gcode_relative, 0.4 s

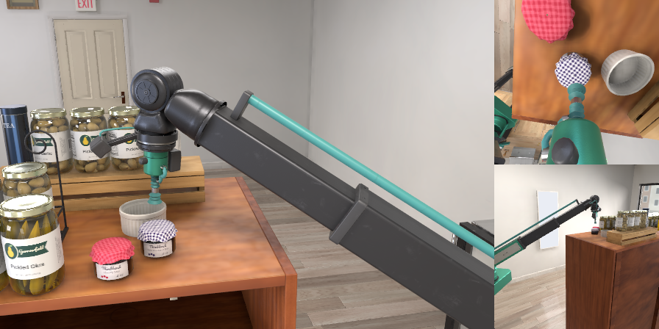R 886 289 1511, 9 3 -100, 98 -19 8, 40. Camera 350 789 1789, 54 -79 -28, -82 -57 0

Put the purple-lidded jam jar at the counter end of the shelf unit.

G91 G1 X-0.6 Y1.2 Z-8.8 A-0.3 B0.4 C0.1 S40.0
